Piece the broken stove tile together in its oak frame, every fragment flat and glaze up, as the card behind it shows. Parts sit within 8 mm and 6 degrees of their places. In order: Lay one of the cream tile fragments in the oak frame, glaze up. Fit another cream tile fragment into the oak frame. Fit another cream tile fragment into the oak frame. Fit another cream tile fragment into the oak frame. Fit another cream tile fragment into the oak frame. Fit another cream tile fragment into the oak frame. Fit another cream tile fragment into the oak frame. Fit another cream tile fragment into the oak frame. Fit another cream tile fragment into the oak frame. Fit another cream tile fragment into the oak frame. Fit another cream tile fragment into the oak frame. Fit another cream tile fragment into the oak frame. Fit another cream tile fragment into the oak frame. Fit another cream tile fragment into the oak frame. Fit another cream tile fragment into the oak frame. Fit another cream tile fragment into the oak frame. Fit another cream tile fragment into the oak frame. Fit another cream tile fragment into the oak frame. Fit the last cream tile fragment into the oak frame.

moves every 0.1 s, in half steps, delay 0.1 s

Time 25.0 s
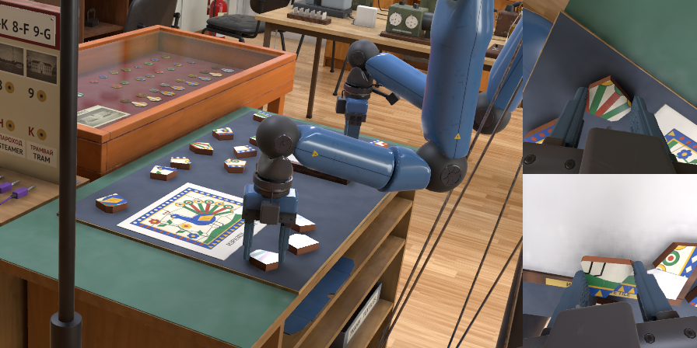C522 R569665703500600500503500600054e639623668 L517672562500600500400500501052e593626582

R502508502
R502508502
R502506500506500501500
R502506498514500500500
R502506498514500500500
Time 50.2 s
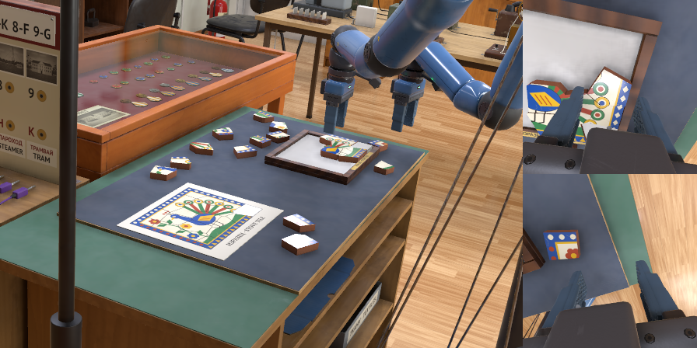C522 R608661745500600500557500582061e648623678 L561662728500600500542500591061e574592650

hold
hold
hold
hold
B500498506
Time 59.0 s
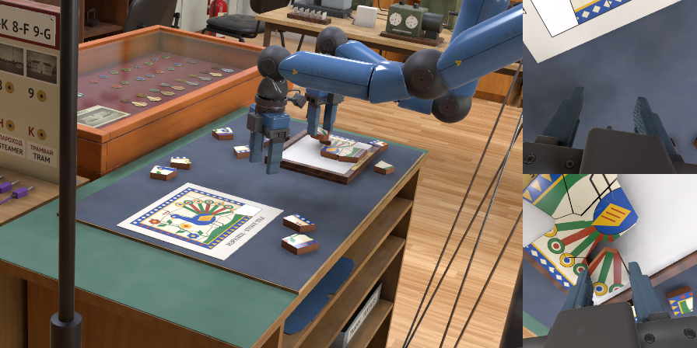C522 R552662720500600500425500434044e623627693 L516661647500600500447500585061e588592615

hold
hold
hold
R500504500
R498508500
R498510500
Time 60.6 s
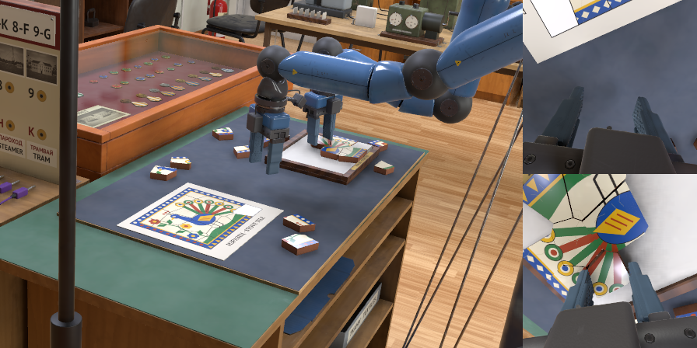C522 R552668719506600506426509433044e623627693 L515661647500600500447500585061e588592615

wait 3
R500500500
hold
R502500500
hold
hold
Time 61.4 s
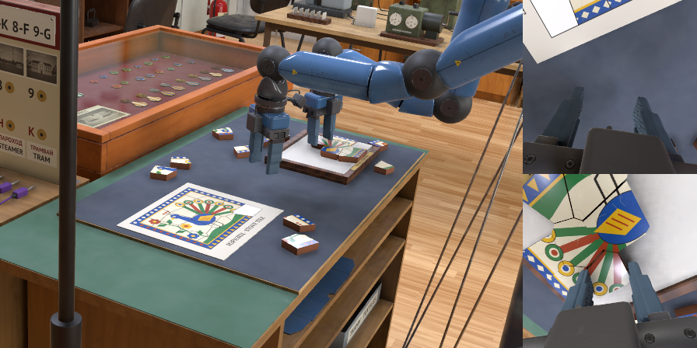C522 R552668720506600506426509433044e623627693 L515661647500600500447500585061e588592615

R500498500500500500510
R500500500500500500507
hold
hold
hold
R500494498495500505500
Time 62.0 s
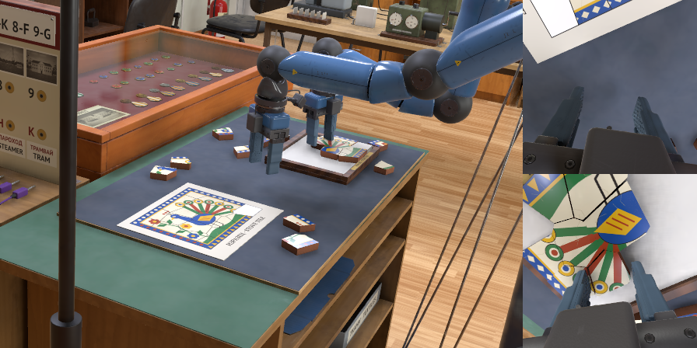C522 R552668720506600506426509433051e624627693 L515661647500600500447500585061e588592615

R498486498489500511500
R494476503491502511500
R491466511495508505518
R478472531498520500500
R462484558500536500500
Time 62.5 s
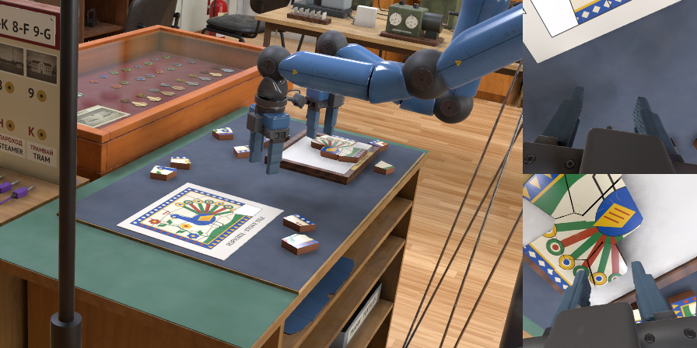C522 R551663721500600500424500435051e623627693 L516661647500600500447500585061e588592615

R447494582500550500500
R437498597500558500500
R432500604500562500500
R432498606502564500500
R434498605502564500500
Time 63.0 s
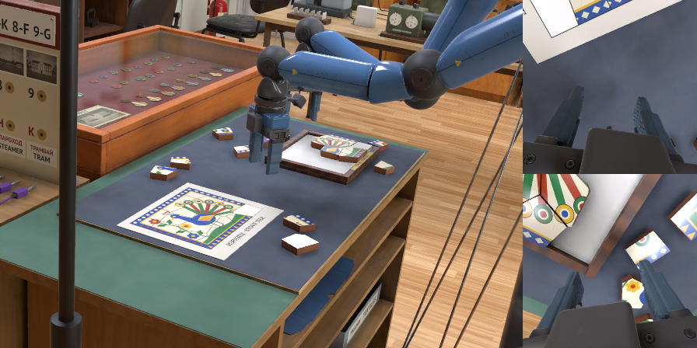C522 R537662743500600499403500476069e604622705 L515661647500600500447500585061e588592614

R435498603502564500500
R439506595502558500500
R447518584502550500500
R462534560502536502500
R478546531502520502500
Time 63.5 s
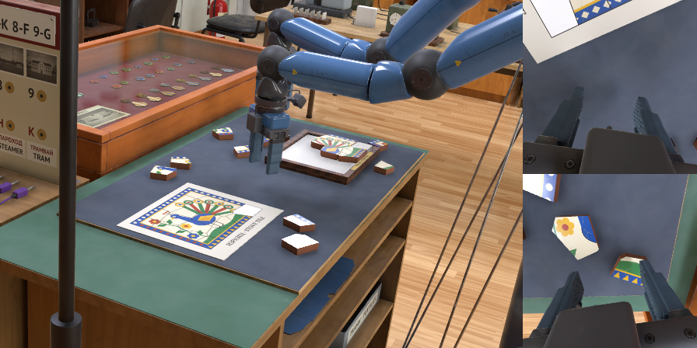C522 R520663770501600500405501532069e584608723 L515661647500600500447500585061e588592615

R491542511502510502500
R498526502
R500512498
R500504498500498500500
hold
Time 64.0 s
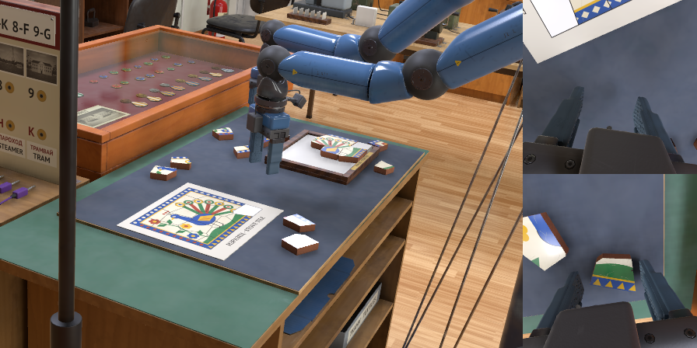C522 R517672774500600500409500542069e581604727 L516661647500600500447500585061e588592615

hold
R500500500500500500460
R500500498500500500460
R500500498500500500460
R500500500500500500460
R500500500500500500490
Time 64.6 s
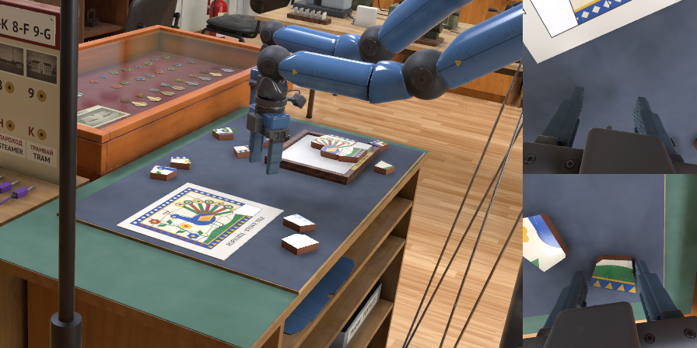C522 R517672774500600500409500541053e581604727 L515661647500600500447500585061e588592615

R502500500500500500490
R502496500500500500490
R500490500
R500478498
R505462491500504500500
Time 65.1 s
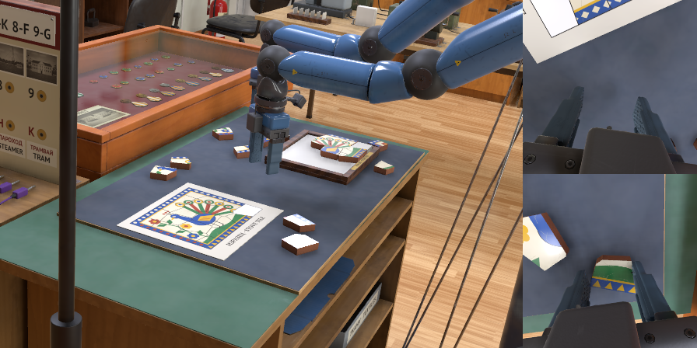C522 R517671774500600500409500541052e581604727 L515661647500600500447500585061e588592615

R515454476500510500500
R531460449500520500500
R546472421500530500500
R559486401500540498500
R565496387498544498500
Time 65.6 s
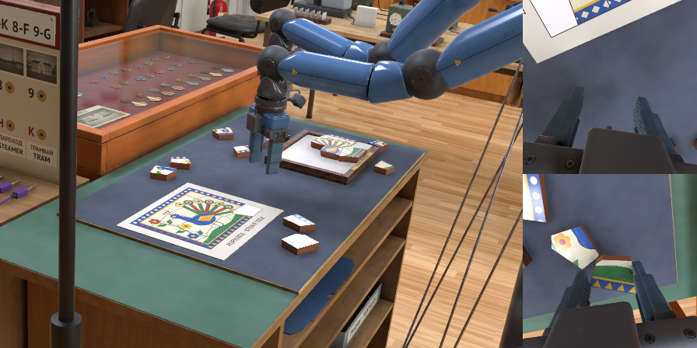C522 R523662763499600501416499554052e589613718 L515661647500600500447500585061e588592615

R567500384498546500500
R567502384498546500500
R567502384498546500500
R569500384498546500500
R569500384498546500500
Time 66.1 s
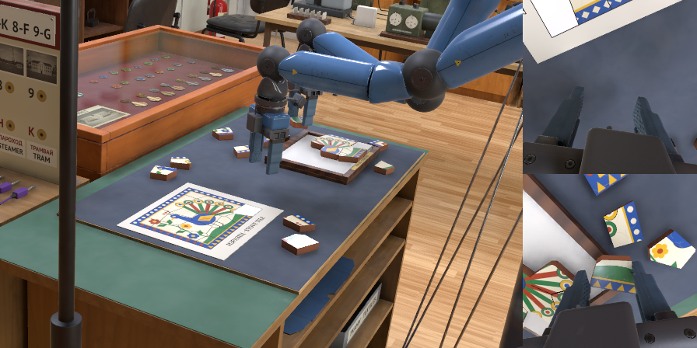C522 R541661732499600501446499584052e611624700 L515661647500600500447500585061e588592615

R567502384498546498500
R567502386498546498500
R565502389498546500500
R559504401498540500500
R547506419498532500500
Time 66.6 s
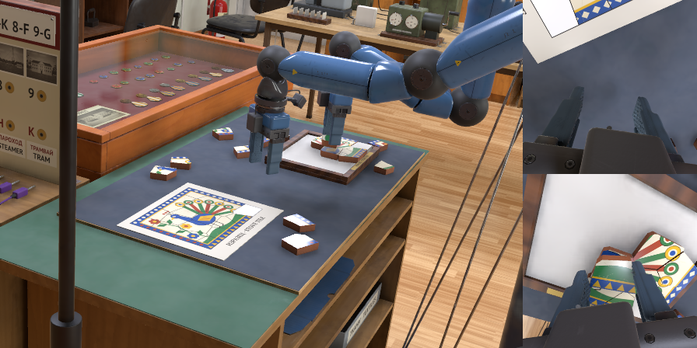C522 R559661701500600501486499599052e635627690 L515661647500600500447500585061e588592615

R529508449498522500500
R513508475498512500500
R505504491
hold
hold
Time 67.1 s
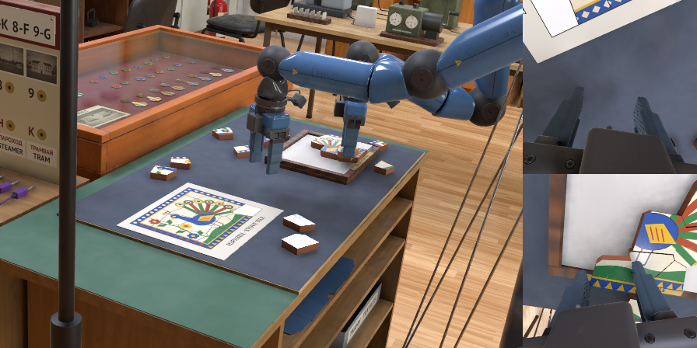C522 R566663689500600500503500600052e643626691 L516661647500600500447500585061e588592615

R500500500
R498504500
R498508498
R498508498
R500510500
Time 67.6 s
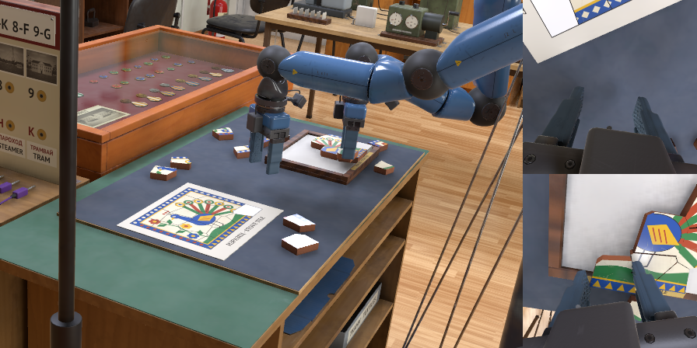C522 R566664689500600500503500600052e643626691 L516661647500600500447500585061e588592615

R500510502
R502508502
R501508504
R501508504
R502506502506500501500
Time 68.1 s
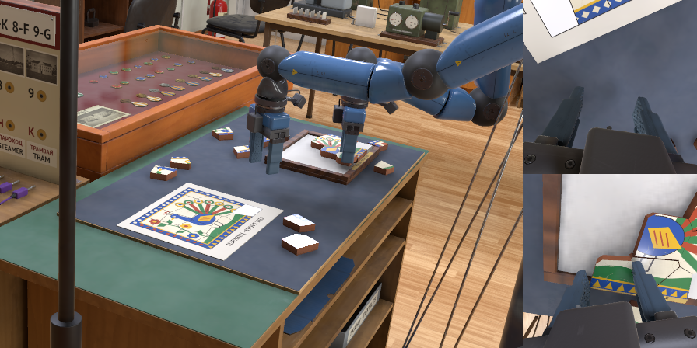C522 R566667689500600500503500600052e644626691 L516661647500600500447500585061e588592615

R502506500514500500500
R502506498514500500500
R500502498508500501500
hold
hold
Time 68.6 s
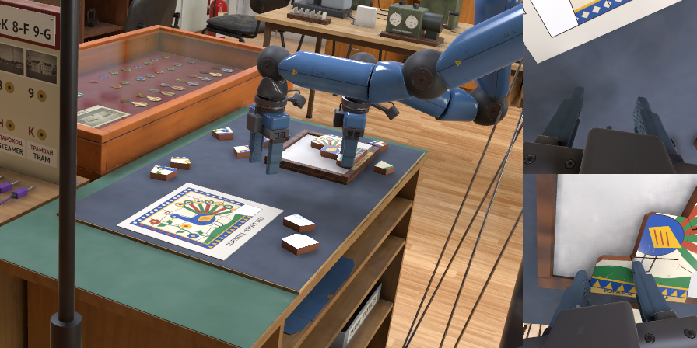C522 R566668689500600509503491600052e645626692 L515661647500600500447500585061e588592615

R500500500500500500510
R500500500500500500506
hold
hold
hold
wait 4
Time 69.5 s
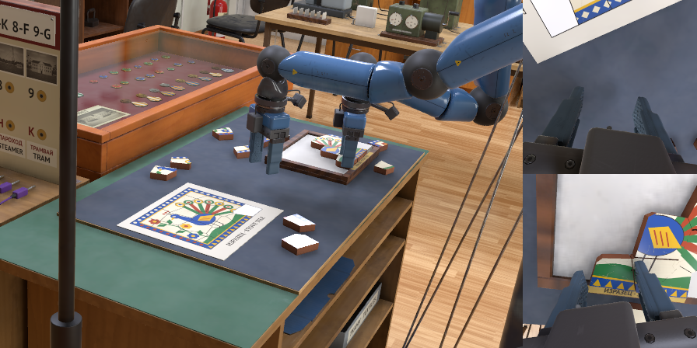C522 R566668689500600508503492600058e644626692 L516661647500600500447500585061e588592615

R500494498492500499500
R501486496484500500500
R498474504486500500500
R492466515494502499517
R477474537500506500500
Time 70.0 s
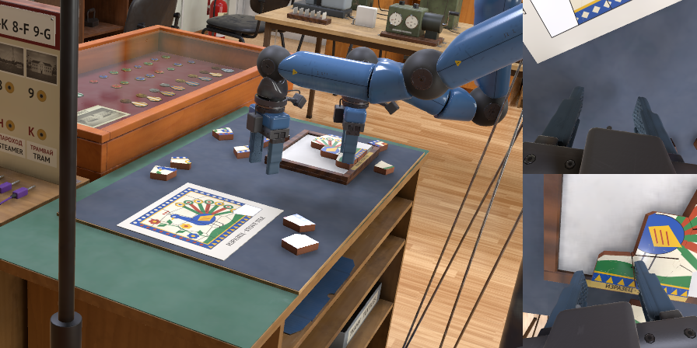C522 R566665689500600500503500600058e644626691 L516661647500600500447500585061e588592615

R462488564500512500500
R451496586500516500500
R441498599502516500500
R438498605502518500500
R438500605500518500500
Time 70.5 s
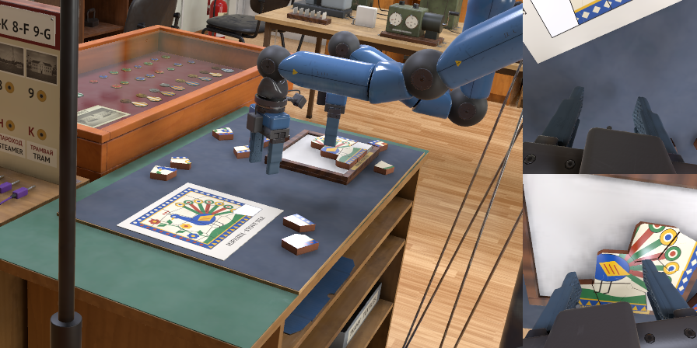C522 R555661708500600500514500599075e630627691 L515661647500600500447500585061e588592614

R438500605502518500500
R438498605502518500500
R436498607502518500500
R438500605502518500500
R444510594502516500500
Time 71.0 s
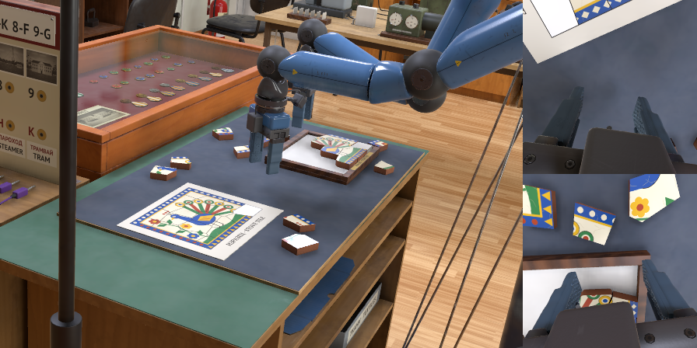C522 R538661737500600499531501595075e607623702 L516661647500600500447500585061e588592615

R451522581502514500500
R467536554502510500500
R482546528
R493540509
R498524500
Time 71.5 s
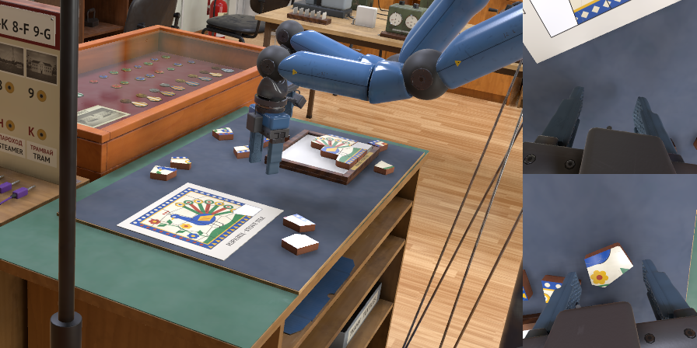C522 R527669755501600500541500591075e595617713 L515661647500600500447500585061e588592615

R500510498
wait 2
R500500500500500500460
R500500500500500500460
R500500500500500502460
hold
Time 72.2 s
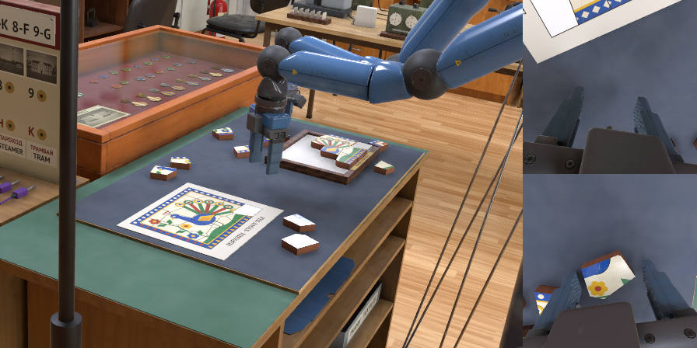C522 R527672755500600500541500591075e595617713 L515661647500600500447500585061e588592615

hold
R500498500500500500460
R500498500500500498490
R500490500500500500490
R502482498500502500490
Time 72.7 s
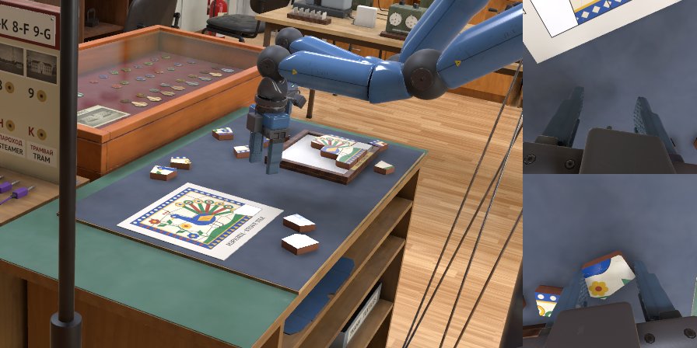C522 R527672755500600500541500591057e595617713 L515661647500600500447500585061e588592615

R505468495500504500500
R506456487500510500500
R514458468500526500500
R523466448500542500500
R531480431498556500500
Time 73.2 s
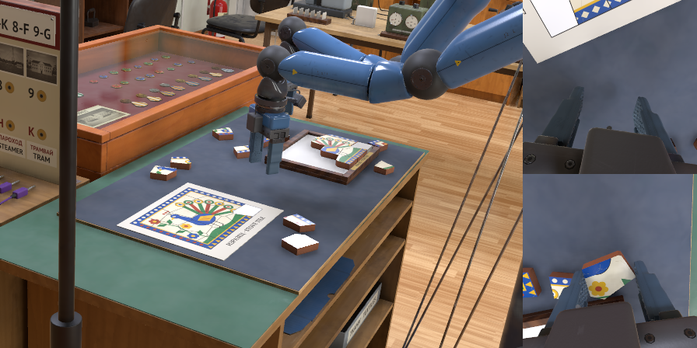C522 R529664752500600500550500586057e596618711 L515661647500600500447500585061e588592615

R536494422498566500500
R537500418498570500500
R537500418500570500500
R539500418500570500500
R539500418498572500500
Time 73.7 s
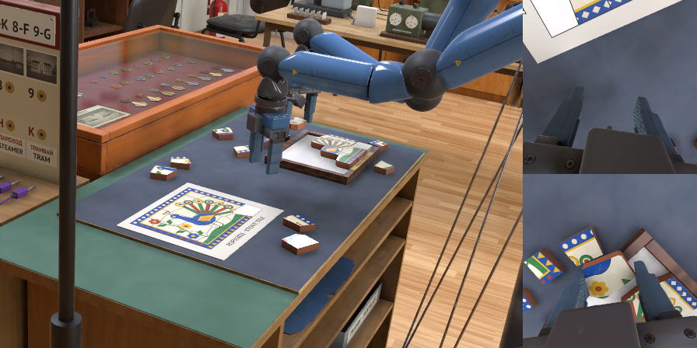C522 R538661731499600501591500542057e609624700 L515661647500600500447500585061e588592615

R537500416498572500500
R537500416498572500500
R537500418498570500500
R536500420498570500500
R534502426500564500500
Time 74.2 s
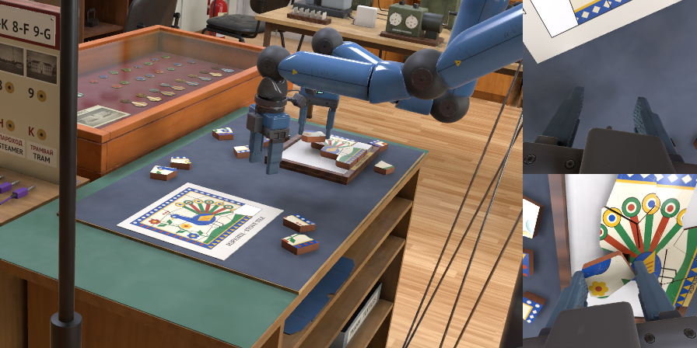C522 R548661708500600500597500477057e623627692 L515661647500600500447500585061e588592615

R528504437500554500500
R517506458498538500500
R509506479498520500500
R503504492
R500500498500502500500
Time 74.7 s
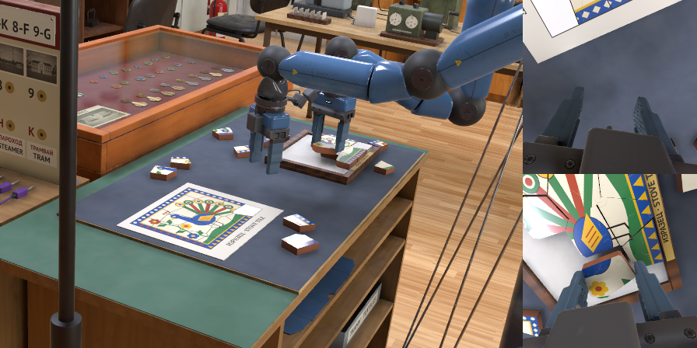C522 R555663694500600500579500438057e631627691 L516661647500600500447500585061e588592615

hold
hold
R500500500
R500504500
R498508500
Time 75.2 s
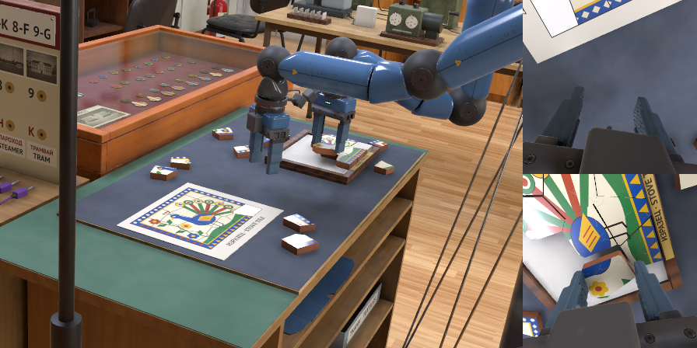C522 R555663694500600500578500438057e631627691 L516661647500600500447500585061e588592615

R500510500
R500510500
R502508500
R502508500
R504508501
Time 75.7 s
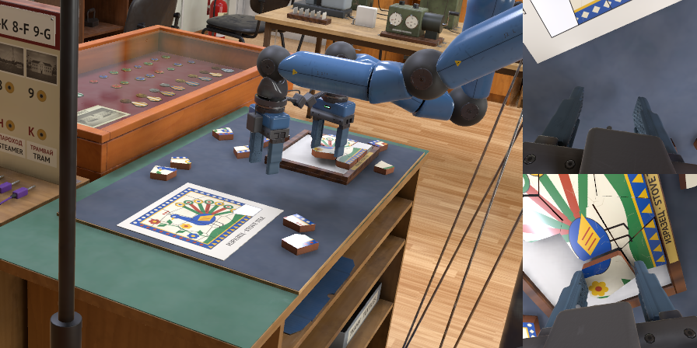C522 R555666694500600500578500438057e632627691 L515661647500600500447500585061e588592615

R504508501
R502508502497500496500
R500508502491500489500
R500504502491500491500
R500500500497500496500
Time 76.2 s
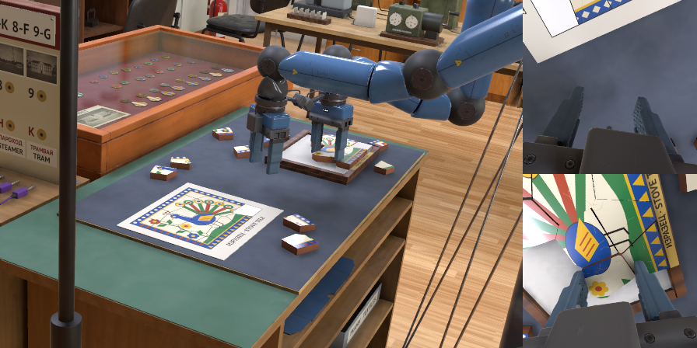C522 R555668694505600496578494438057e631627691 L516661647500600500447500585061e588592615

hold
hold
R500500500500500500510
R500500500500500500506
hold
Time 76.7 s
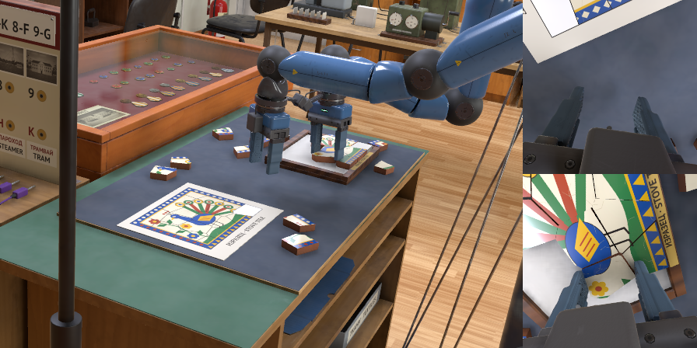C522 R555668694506600495578493438057e629627691 L516661647500600500447500585061e588592615

hold
hold
R500496500503500504500
R498488502509500511500
R496476503507496511500
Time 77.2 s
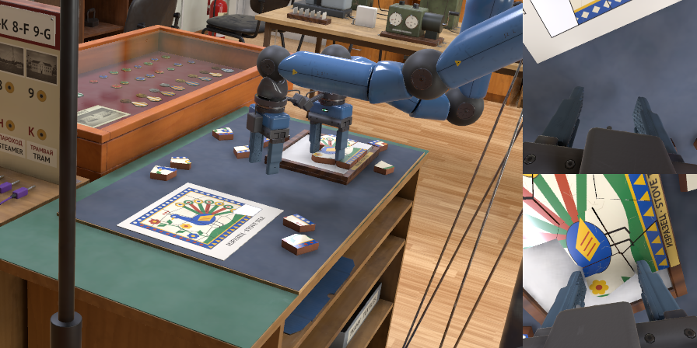C522 R555668694504600497578496438063e630627691 L515661647500600500447500585061e588592615

R491468507503492504493
R478472517502478500500
R460482527500458500500
R445492537500438500500
R434498546500426500500
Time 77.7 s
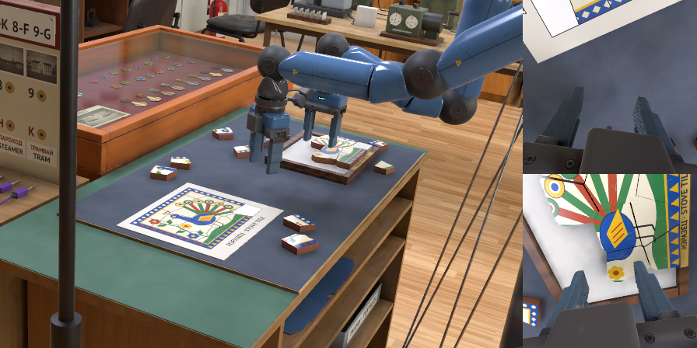C522 R548661699500600500591500459056e626627691 L516661647500600500447500585061e588592615

R429500551500420500500
R427500551500418500500
R429498549500420500500
R429498549500420502500
R434506546500424502500
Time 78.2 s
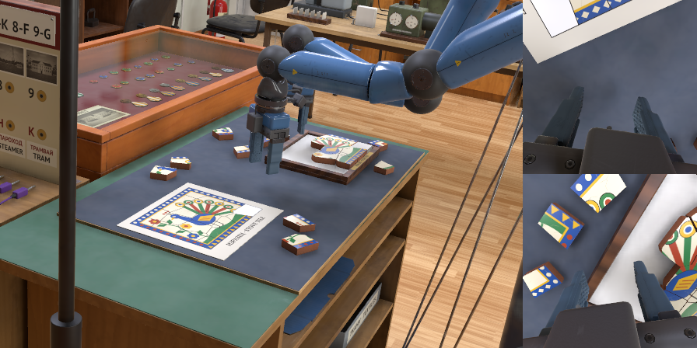C522 R529661713501600500595500532056e606623696 L515661647500600500447500585061e588592615

R442516541502434500500
R460530529502452500500
R478544515500472502500
R491542507500488502500
R498528502
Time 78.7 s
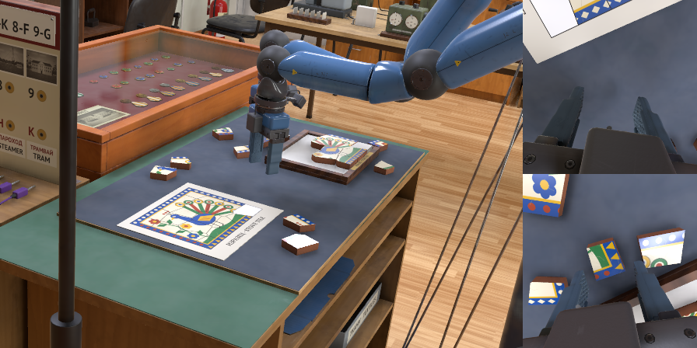C522 R517670721500600499571500571056e594619700 L515661647500600500447500585061e588592615

R500514500
hold
hold
R500500498500500500460
R500500498500500500460
R500498500500500500460
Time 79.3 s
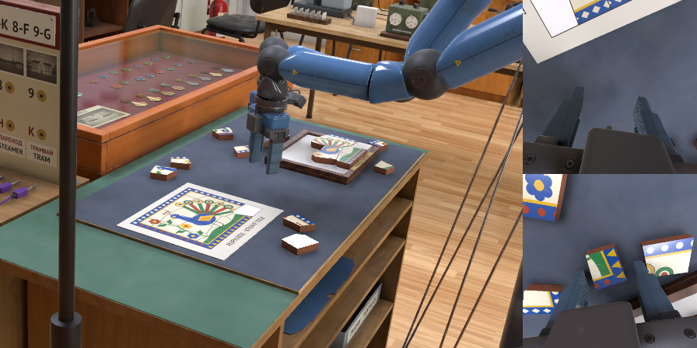C522 R517672721500600500570500571056e594619700 L515661647500600500447500585061e588592615

R502498500500500500460
R502498500500500500461
R500500500
hold
R500494500
R500486500
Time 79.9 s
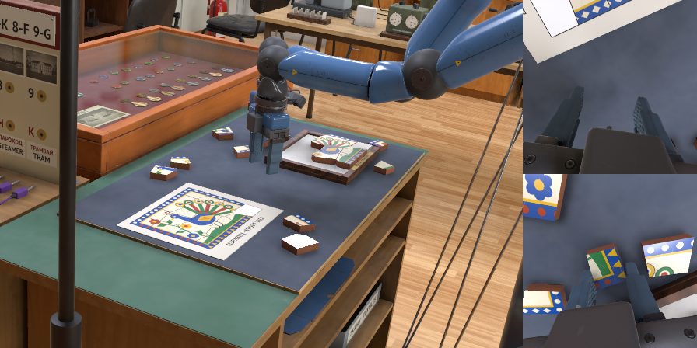C522 R517672721500600500570500571038e594619700 L515661647500600500447500585061e588592615

R504472497500502500500
R509458493500506500500
R521456478500518500500
R537464460500534500500
R553476446500550500500
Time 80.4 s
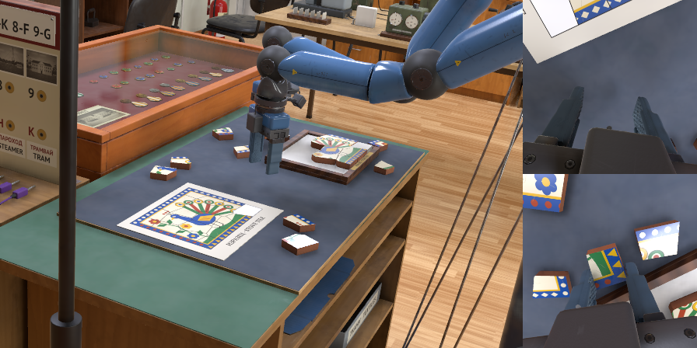C522 R519664719500600500575500566038e595620700 L515661647500600500447500585061e588592615

R563490435500558500500
R567498430500562500500
R570500428498564498500
R569500430498564500500
R567500430500564500500
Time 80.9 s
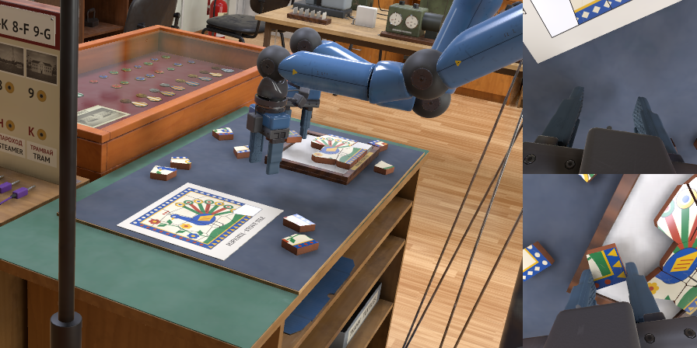C522 R536661701500600500598500518038e612625693 L516661647500600500447500585061e588592615

R567500430500564500500
R569500430498564500500
R563502435498560500500
R556506443498552500500
R540506459498538500500
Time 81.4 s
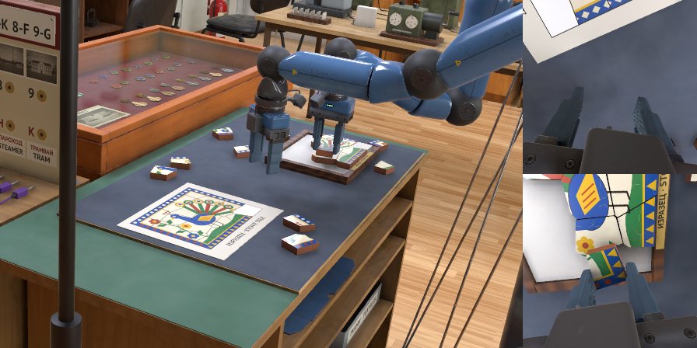C522 R554661682499600501592501460038e630627691 L516661647500600500447500585061e588592615

R521506476498522498500
R509506489500510498500
R502504496500504500500
hold
R500498500
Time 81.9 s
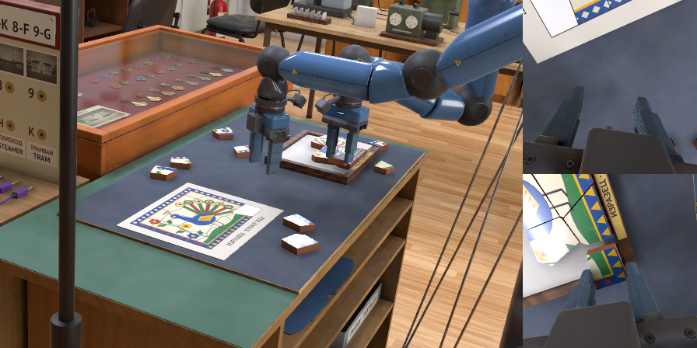C522 R560663676500600500582500442038e635627692 L515661647500600500447500585061e588592615

hold
R500502500
R498506502
R498510502
R500510500
R502510500
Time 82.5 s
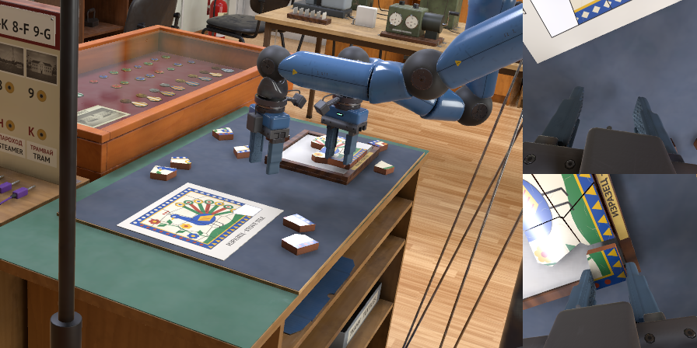C522 R560664676500600500582500442038e635627692 L515661647500600500447500585061e588592615

R504508502
R503508504
R502510502
R500510500
R500510498
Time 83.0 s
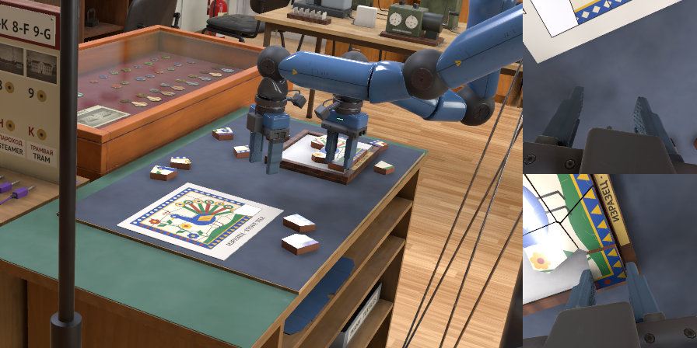C522 R560667677500600500582500442038e637627692 L516661647500600500447500585061e588592615

R500508498
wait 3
R502498500500500500510
R502500500500500500506
R500500500
hold
